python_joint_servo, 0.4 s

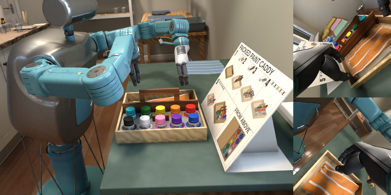R joints 112 30 -75 122 99 -69 -4, 402 -3 123, 11 -6 -99, -11 99 -7, 18, tips 15 30 125, 22 64 126, 4 64 126. L joints 114 26 -84 83 106 -64 -30, 599 28 120, 11 2 -99, -12 99 1, 50, tips 15 -14 124, 21 -79 125, 4 -79 125. Torso joints 137. Base. Camera 644 -980 518, -18 89 -42, 98 17 -7
right.servo_j([1.953, 0.515, -1.312, 2.136, 1.719, -1.205, -0.063])
right.gripper.move(0.018)
right.move_thumb(0.015, 0.030, 0.125)
right.move_index(0.022, 0.064, 0.126)
right.move_middle(0.004, 0.064, 0.126)
left.servo_j([1.993, 0.449, -1.472, 1.441, 1.855, -1.116, -0.516])
left.gripper.move(0.050)
left.move_thumb(0.015, -0.014, 0.124)
left.move_index(0.021, -0.079, 0.125)
left.move_middle(0.004, -0.079, 0.125)
torso.move(0.137)
base.move(0.000, 0.000, 0.000)

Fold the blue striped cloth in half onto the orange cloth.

right.servo_j([1.934, 0.509, -1.283, 2.135, 1.705, -1.156, -0.079])
right.gripper.move(0.044)
right.move_thumb(0.015, 0.016, 0.125)
right.move_index(0.021, 0.078, 0.125)
right.move_middle(0.004, 0.078, 0.125)
left.servo_j([2.006, 0.475, -1.457, 1.447, 1.855, -1.133, -0.536])
left.gripper.move(0.051)
left.move_middle(0.004, -0.080, 0.125)
